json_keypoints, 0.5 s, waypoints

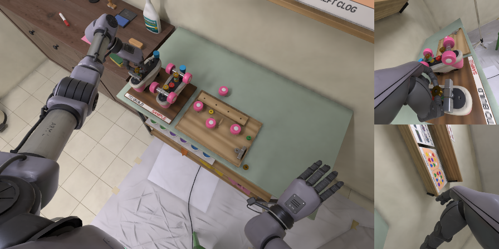R 443 -255 299, 75 -49 -44, 58 16 80, 96, tips 15 -12 123, 26 105 124, 5 106 125, -16 106 122, -40 102 103. L 539 517 157, 1 -1 -100, -47 88 -1, 10, tips 15 -28 108, 22 -61 109, 5 -45 62, -12 -43 56, -28 -40 51. Base. Head 33 69. Camera 207 30 869, 30 20 -93, 54 -84 0
{"right": {"points": [353.2, -196.7, 351.9, 410.0, -264.5, 252.2, 476.8, -246.1, 345.3], "thumb": [15.0, -12.0, 123.1], "index": [25.9, 105.4, 124.4], "middle": [5.0, 106.2, 125.3], "ring": [-16.1, 106.2, 121.7], "little": [-39.7, 102.0, 103.2]}, "left": {"points": [538.3, 517.4, 277.4, 532.0, 529.8, 157.2, 546.3, 503.2, 157.5], "thumb": [15.2, -27.6, 108.2], "index": [22.2, -61.3, 109.2], "middle": [5.0, -44.6, 62.4], "ring": [-11.8, -42.7, 55.7], "little": [-27.7, -40.0, 50.6]}, "base": [0.0, 0.0, 0.000], "head": [0.575, 1.201]}

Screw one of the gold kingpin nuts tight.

{"right": {"points": [353.6, -196.7, 352.0, 410.4, -264.5, 252.4, 477.2, -246.1, 345.4], "ring": [-16.1, 106.2, 121.8]}, "left": {"points": [540.3, 520.2, 277.0, 525.5, 528.7, 157.0, 554.7, 511.2, 157.0], "thumb": [15.1, -24.2, 108.6], "index": [22.3, -65.2, 109.5], "middle": [5.0, -44.6, 62.5], "ring": [-11.6, -42.3, 55.9], "little": [-27.3, -39.3, 51.2]}, "base": [0.0, -0.2, 0.000], "head": [0.572, 1.200]}
